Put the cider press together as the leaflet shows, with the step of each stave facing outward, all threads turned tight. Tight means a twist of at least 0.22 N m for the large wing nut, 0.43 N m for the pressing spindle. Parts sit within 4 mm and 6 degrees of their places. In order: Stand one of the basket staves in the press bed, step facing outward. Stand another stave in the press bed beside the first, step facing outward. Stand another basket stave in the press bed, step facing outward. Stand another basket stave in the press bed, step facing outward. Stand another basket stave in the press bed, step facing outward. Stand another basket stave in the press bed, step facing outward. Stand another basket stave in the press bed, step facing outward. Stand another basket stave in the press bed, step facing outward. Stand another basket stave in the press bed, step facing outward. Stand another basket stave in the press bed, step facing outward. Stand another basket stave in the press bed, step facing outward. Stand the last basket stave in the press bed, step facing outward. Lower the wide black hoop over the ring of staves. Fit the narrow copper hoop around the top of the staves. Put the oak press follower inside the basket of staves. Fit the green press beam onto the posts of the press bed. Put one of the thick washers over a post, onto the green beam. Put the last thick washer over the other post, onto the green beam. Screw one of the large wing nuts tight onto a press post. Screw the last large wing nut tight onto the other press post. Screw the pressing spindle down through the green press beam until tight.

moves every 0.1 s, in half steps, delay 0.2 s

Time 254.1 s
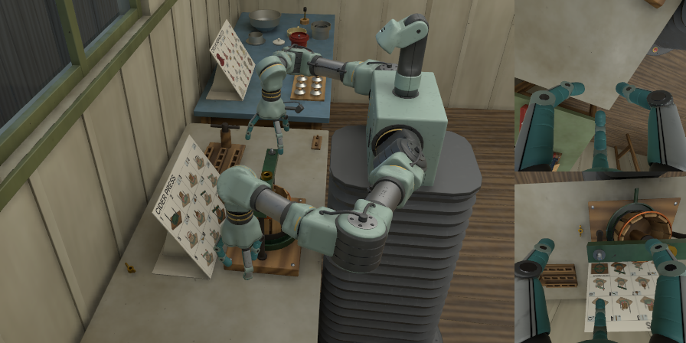C536 R507720598500600500434500425142t500419647i569540647m431540647e530680661 L485717457500600500570500572054t500535647i530482646m470483647e541658415

hold
R505498513502492501500t500513500i492495500m507496500
R512498535502480501500i489493500m510494500
R519500563500466500500t500511500i490494500m510495500
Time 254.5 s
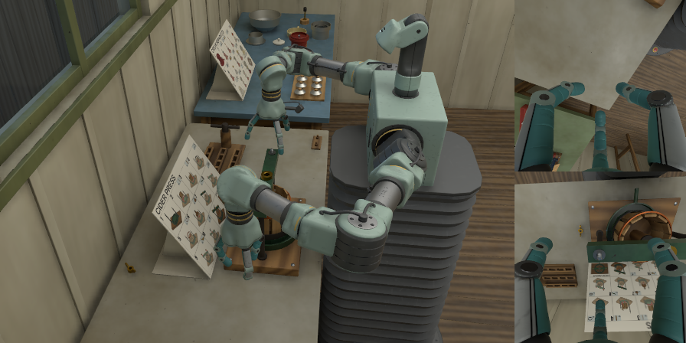C536 R507720598500600500434500424142t500418646i570541646m430540647e530680661 L485717457500600500570500572054t500535647i530482646m470483647e541658415

R526502584500454500500t500507500i490494500m509495500
R528512593500450500500t500505500i490494500m509495500
R527526587500450500500t500505500i490494500m509494500
R520552565500462500500t500505500i490494500m509495500
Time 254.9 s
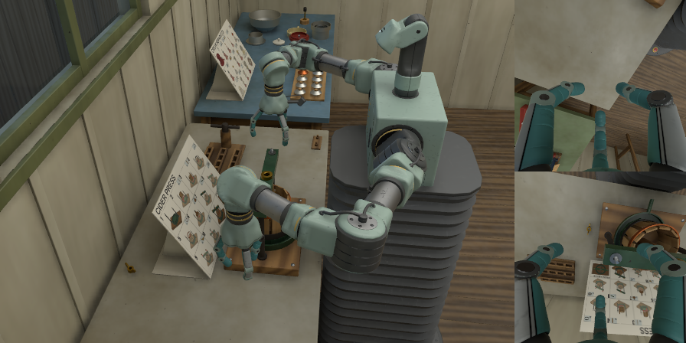C536 R510720608500600500452500412115t500434647i556532647m443533647e537678669 L485717457500600500570500572054t500535647i530482646m470483647e541658415

R512576535500478500500t500507500i490494500m509495500
R505592513t500508500i489494500m509495500
R500598503t500508500i489494500m510494500
R502600501t500508500i489494500m510494500
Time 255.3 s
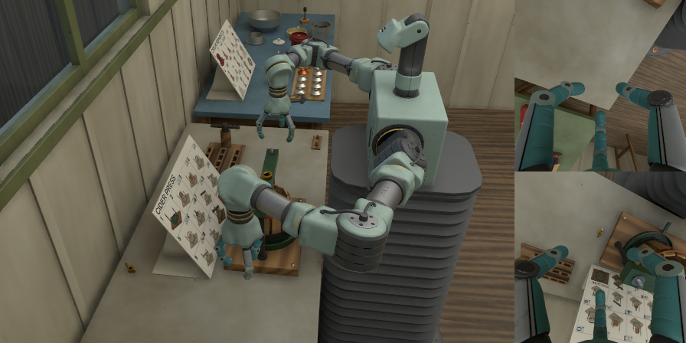C536 R513730619500600500472500404092t500441647i544525647m454527647e548681678 L485717457500600500570500572054t500535647i530482646m470483647e541658415

R503602500t500508500i489494500m510494500
R504602501t500509500i490494500m511494500
R504602501t500512500i495497500m510494500
R502600501t500512500i497498500m505497500
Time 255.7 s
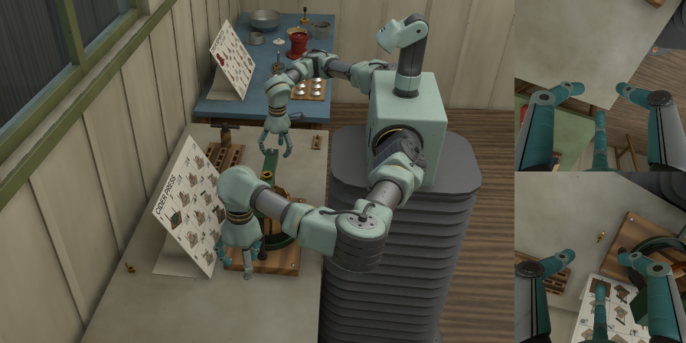C536 R512748619500600500472500404067t500452647i531518647m466520647e551691678 L485717457500600500570500572054t500535647i530482646m470483647e541658415

R502600501t500512500m504498500
R502600501t500502499i496498499m505497498
R503600500t500504498i492495497m509495497
R503594500t500502500i499500500m501499500
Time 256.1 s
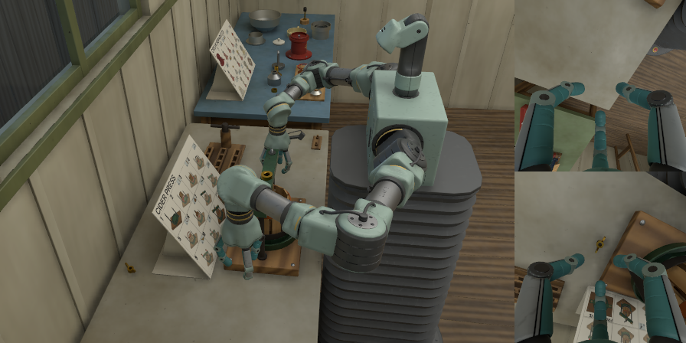C536 R512766619500600500472500404048t500466647i527515647m473516647e553702676 L485717457500600500570500572054t500535647i530482646m470483647e541658415

R503584500t500506499i497498499m503498499
R503562502t500505499i497498499m503498499
Rt500499501i502501501m498501501
R502510501t500499502i505503502m495503502
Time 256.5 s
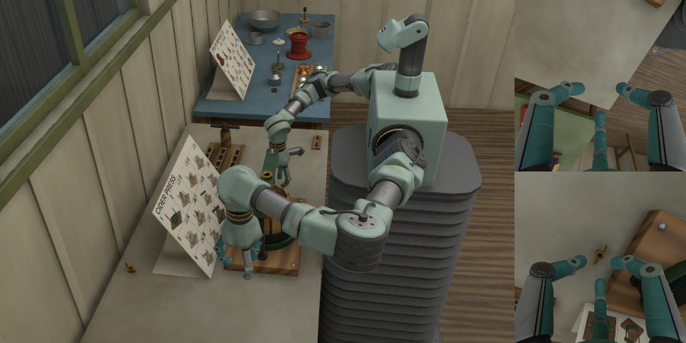C536 R512783619500600500471500404038t500470646i522513645m478512645e555711673 L485717457500600500570500572054t500535647i530482646m470483647e541658415

Rt500499501
hold
hold
R500514500500498500500t500505500i495497500m505497500e493502495
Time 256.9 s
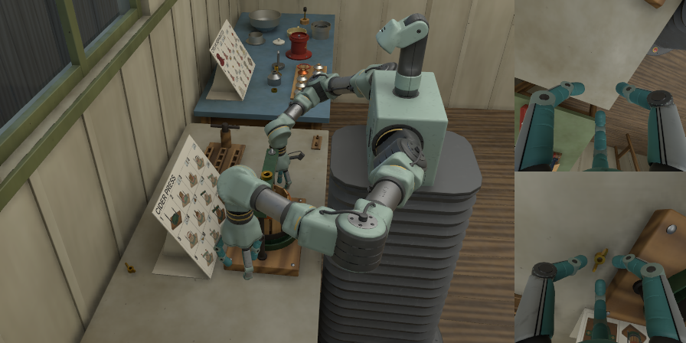C536 R512786619500600500471500404043t500470647i526515647m475515647e556713673 L485717457500600500570500572054t500535647i530482646m470483647e541658415

R500532500
R500544500t500505500
R502544501t500505500i495497500m505497500
R502530501t500505500i495497500m505497500
Rt500505500i495497500m505497500
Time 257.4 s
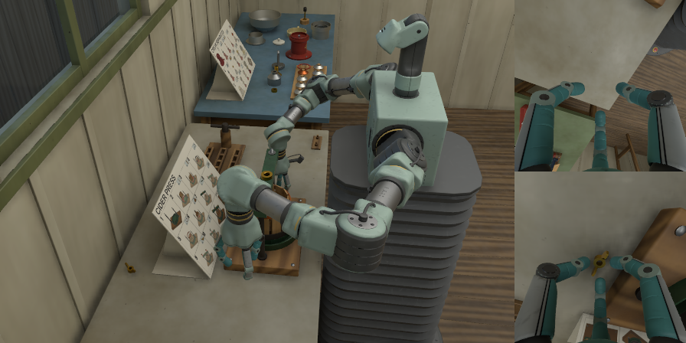C536 R512790619500600500472500404034t500475647i522512647m479512647e556715672 L485717457500600500570500572054t500535647i530482646m470483647e541658415

Rt500505500i495497499m505497499
Rt500505500i495497500m505497500
Rt500505500i495497500m505497500
Rt500499500i500500499m505497500
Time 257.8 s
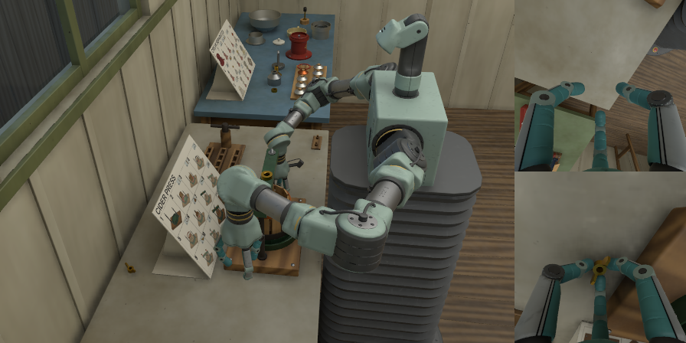C536 R512794619500600500472500404021t500481647i516509647m485509647e556717671 L485717457500600500570500572054t500535647i530482646m470483647e541658415

Rt500504498i495497497m504497497
Rt500509495i489493493m510494493
R503500500t500514493i483490490m515492490
Rt500510496i488493494m510495495
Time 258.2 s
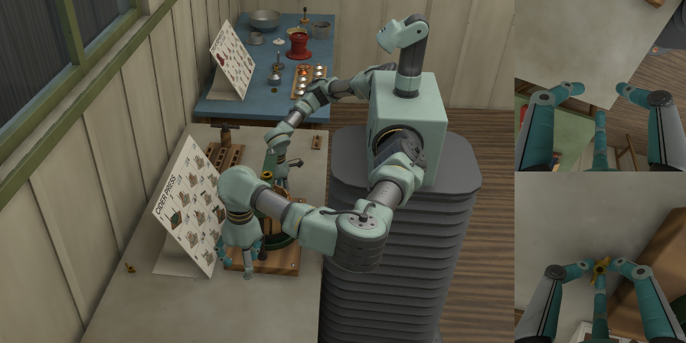C536 R512794619500600500472500404017t500482647i515508647m488507647e556717671 L485717457500600500570500572054t500535647i530482646m470483647e541658415

hold
Rm510495495
Ri489492494
R502492501
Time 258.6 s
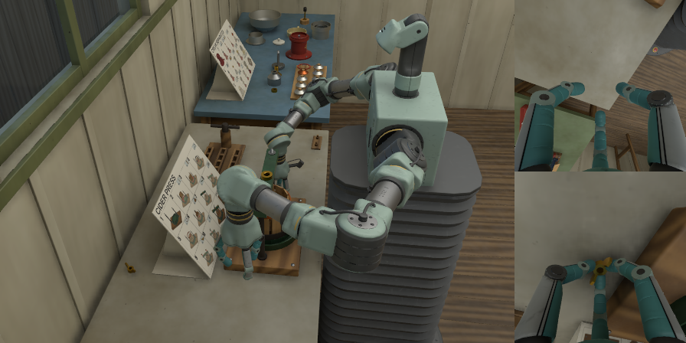C536 R512795619500600500472500404015t500483646i514508646m488506646e556717670 L485717457500600500570500572054t500535647i530482646m470483647e541658415

R502464501
R502428501
R500394500
R502376501
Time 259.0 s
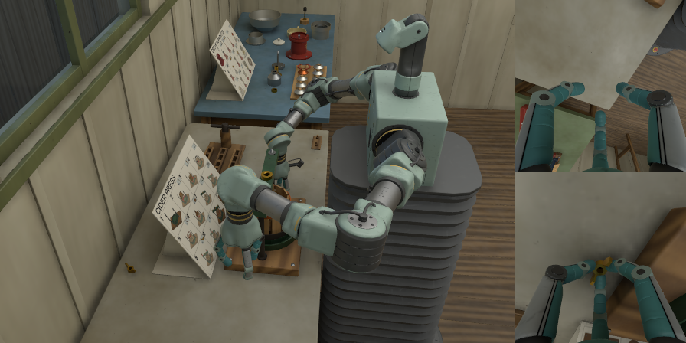C536 R512793619500600500472500404015t500483646i514508646m488506646e556717671 L485717457500600500570500572054t500535647i530482646m470483647e541658415

R502366501i488491494m511495494
R502364501t500511495i487490492m513494493
R502364501t500512494i485489491m514493492
R502364501t500513494i484489490m515493491
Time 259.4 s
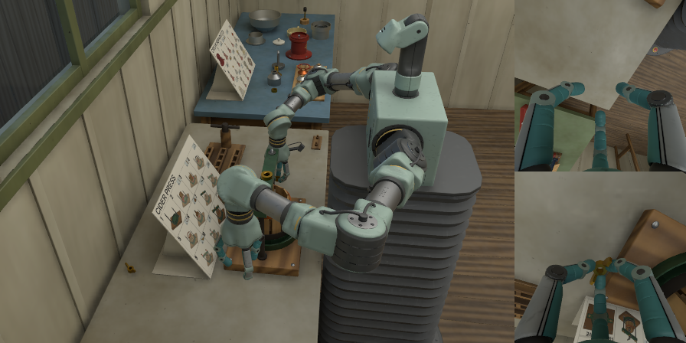C536 R512773619499600500472500404015t500483646i514508646m488507646e554707675 L485717457500600500570500572054t500535647i530482646m470483647e541658415

R502364501e480420511
R502366501
R501366498500498500500
R501370491500492500500
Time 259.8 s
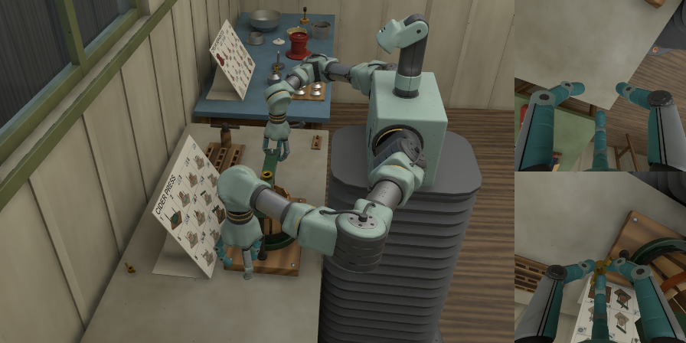C536 R512750619499600500472500404014t500484646i514508646m489506646e551694677 L485717457500600500570500572054t500535647i530482646m470483647e541658415

R494388464500468500500
R484412435501444498500
R478442409501424498500
R476468402501418498500
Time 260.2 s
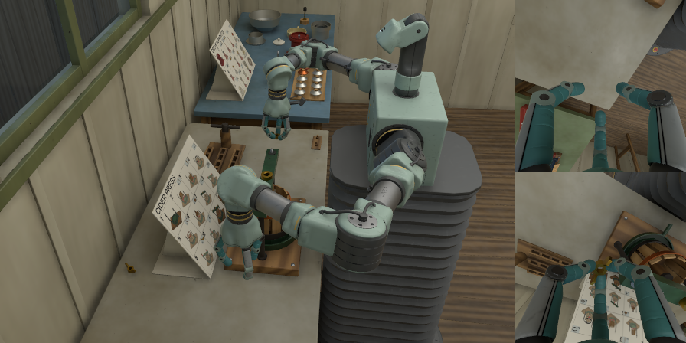C536 R512727617499600500478500402014t500484646i514508646m489506646e547680677 L485717457500600500570500572054t500535647i530482646m470483647e541658415

R483504420500434500500
R489528446500454500500
R497530476497478500500
R500516493
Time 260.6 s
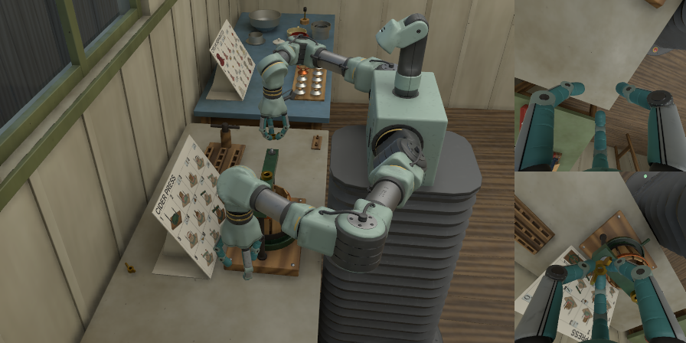C536 R507720601500600501524501403014t500484646i514508646m489507646e533673665 L485717457500600500570500572054t500535647i530482646m470483647e541658415

hold
hold
hold
R502502501503500500500
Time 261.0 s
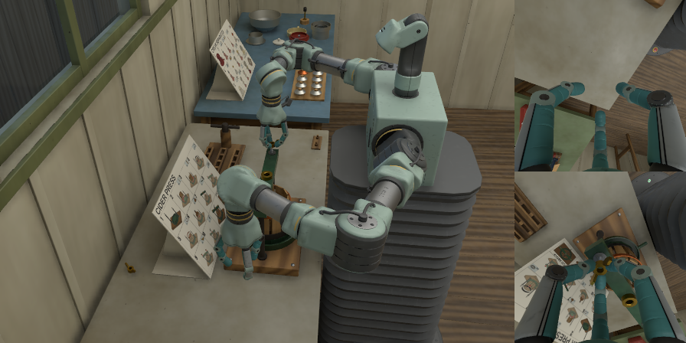C536 R507724598500600500533500406014t500484646i514508646m489507646e531675663 L485717457500600500570500572054t500535647i530482646m470483647e541658415

R502508501504500498500i484488490m514493492
R500510500505500496500
R500510500505500496500
R500512500
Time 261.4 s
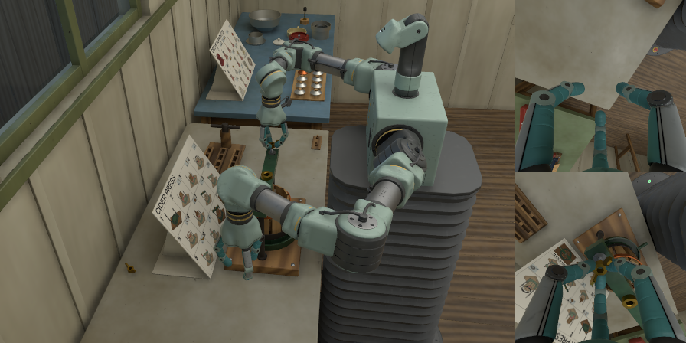C536 R507725598500600501533501406014t500484646i514508646m489506646e530675662 L485717457500600500570500572054t500535647i530482646m470483647e541658415

R502514501
R502516501
R503514502
R503508502
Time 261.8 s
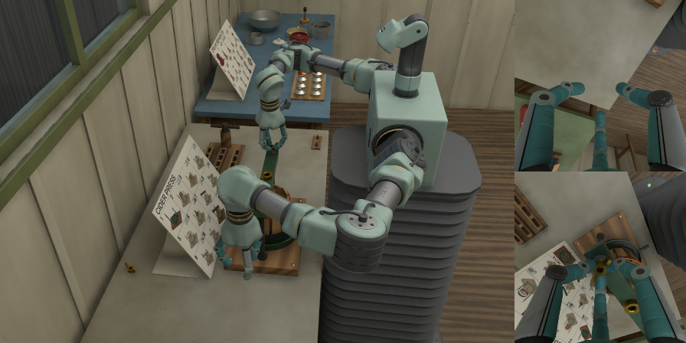C536 R506728597502600503533502406014t500484646i514508646m489506646e529676661 L485717457500600500570500572054t500535647i530482646m470483647e541658415

R503502502500508500500
R500502503500542500500
R500502503500582500500
R502502504500612500500t501513494m513493493
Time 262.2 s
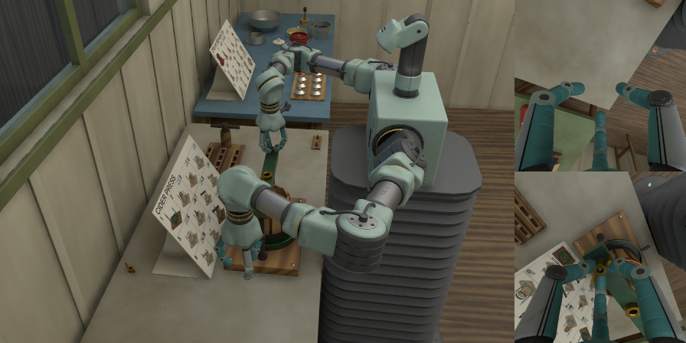C536 R506729597502600503532502405014t500484646i514507646m489507646e529677661 L485717457500600500570500572054t500535647i530482646m470483647e541658415

R502502504500620500500
R504502505500610500500
R503502502500592500500
R503502502500564500500
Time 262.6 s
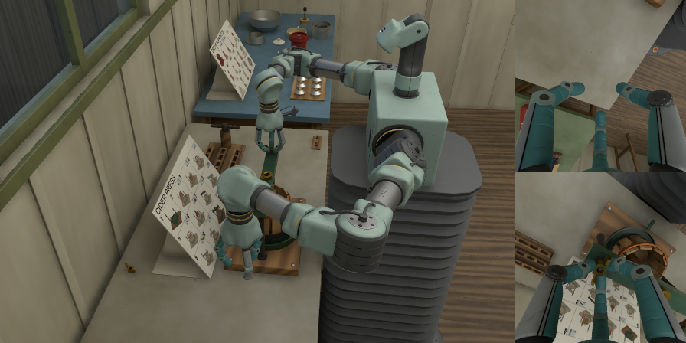C536 R506729598504600502477503403014t500484646i515507646m490507646e530682661 L485717457500600500570500572054t500535647i530482646m470483647e541658415

R503502502500538500500
R503502502500518500500t501513493i483490490m512493493
hold
hold
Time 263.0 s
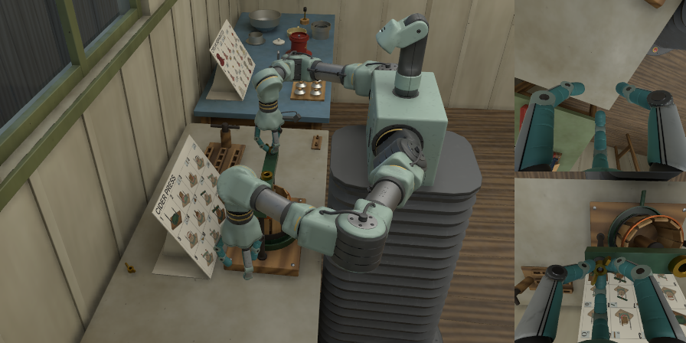C536 R506729598504600500437503422014t500484646i515507646m490507646e530687661 L485717457500600500570500572054t500535647i530482646m470483647e541658415

hold
R497500493t501507497i491495496m506496497
R492500484500500503500t500500501i499500500m501500500
R489498480t500499500i501501500m499501500
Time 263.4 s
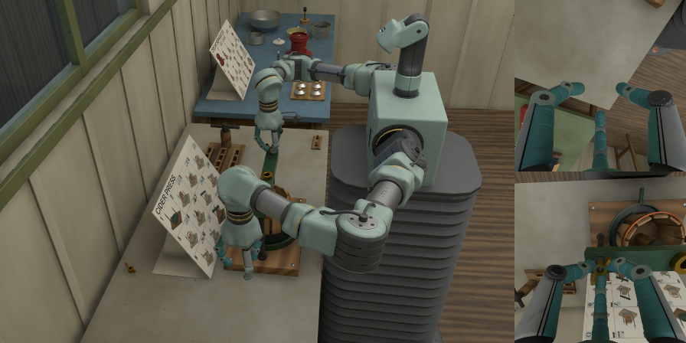C536 R506729598504600500435503424014t500484646i515507646m489507646e530687661 L485717457500600500570500572054t500535647i530482646m470483647e541658415

R491496481501500506500t500500499i503503500m498503500
R496496488501500506500t500501498i504503500m496503500
R504496488500496507500t500499497i507505500m490506500
R516496470499478504500t500491497i513508500m484509501
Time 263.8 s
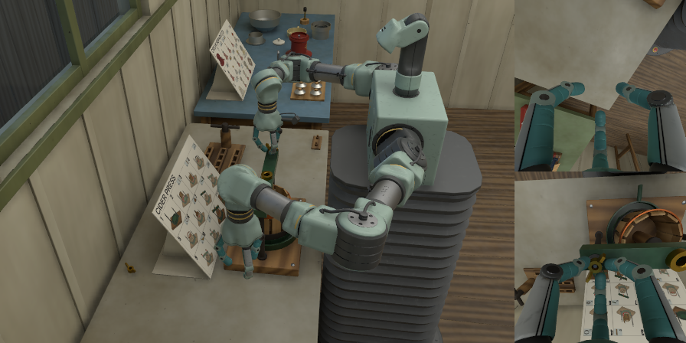C536 R504729596503600501435502424023t500474649i516508646m488507646e528686659 L485717457500600500570500572054t500535647i530482646m470483647e541658415

R527496448499458502500t500487497i514509500m483510501
R518496432499442502500t500489498m487507501
R499498438499438502500t500496500i506504500
R478498462500436500500t500502501
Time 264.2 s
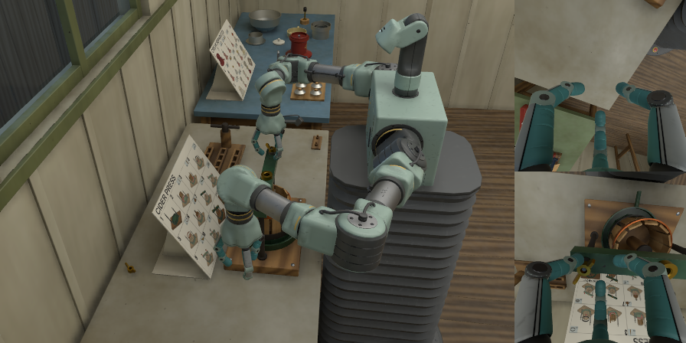C536 R507729590500600501447501415053t500462646i529516646m472517647e526686656 L485717457500600500570500572054t500535647i530482646m470483647e541658415

R465498487498436499500t500506501
R468498521500436500500t500507500
R484500547498436499500t500503500
R513500561499436502500
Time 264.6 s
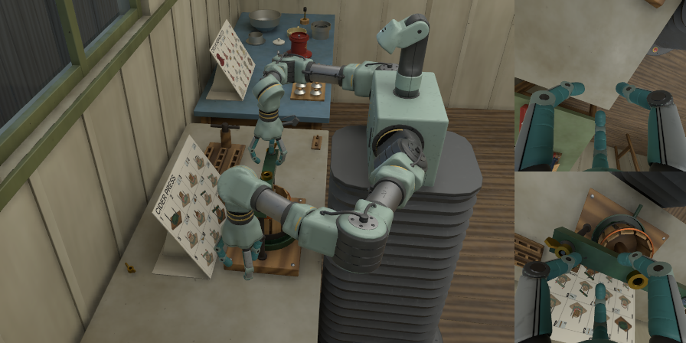C536 R503729583500600501483501401060t500461646i533519646m467519647e521683650 L485717457500600500570500572054t500535647i530482646m470483647e541658415

R543500560499436502500t500498501
R569498544500438500500t500496501
R581498520500438500500
R577498491501438498500t500496501
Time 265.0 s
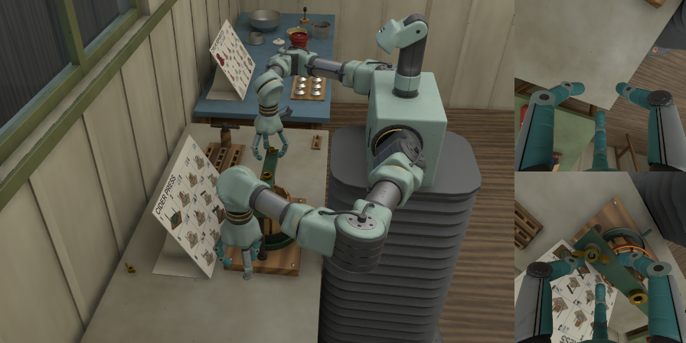C536 R505729593499600500523501403058t500465646i533519646m467519647e527679657 L485717457500600500570500572054t500535647i530482646m470483647e541658415

R562500468500436500500
R531498456501436498500t500501500
R503498458498438499500t500503499
R475498477498438499500t500505499
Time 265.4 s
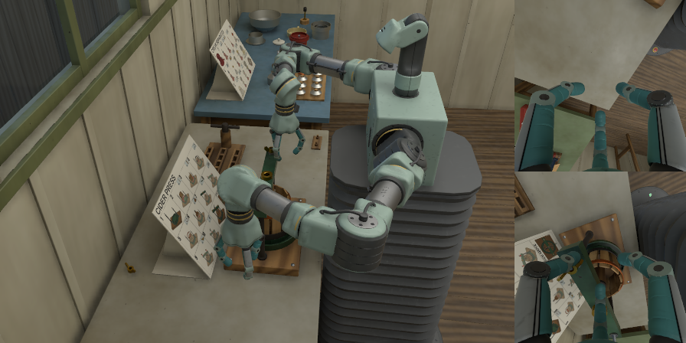C536 R517729591499600501558501418063t500458648i533519646m467519647e529677660 L485717457500600500570500572054t500535647i530482646m470483647e541658415

R456498501498436499500
R454498534500436500500t500502499
R466498562500436500500
R494500579499436502500t500498500
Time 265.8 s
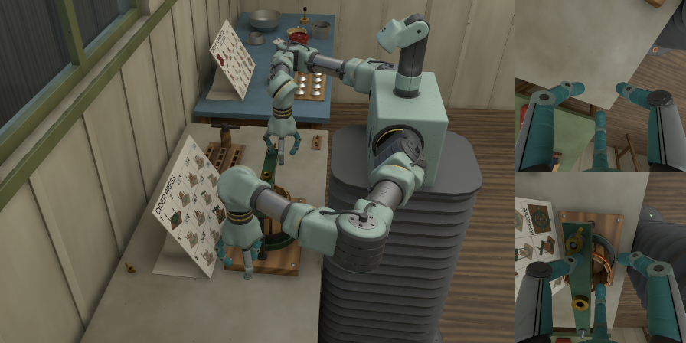C536 R513729588500600500584500446058t500464646i533519646m467519647e525674656 L485717457500600500570500572054t500535647i530482646m470483647e541658415

R521500581499436502500t500497501
R548500563499436502500t500496501
R562498541500438500500
R560498508500438500500
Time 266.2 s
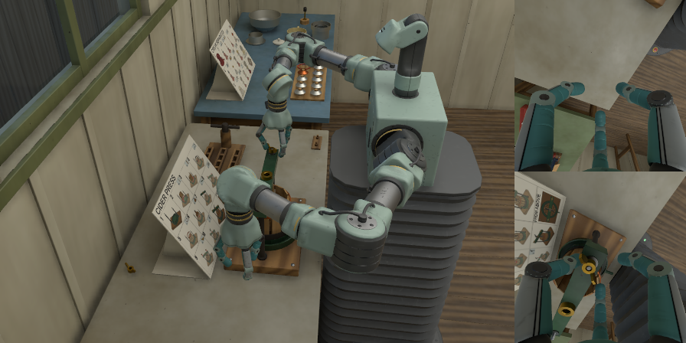C536 R512729600499600500598501482060t500462646i533519646m467519647e533670665 L485717457500600500570500572054t500535647i530482646m470483647e541658415

R544498482501438498500
R516498467501436498500t500504499
R486498458500434500500t500504499
R455498473500436500500t500502500
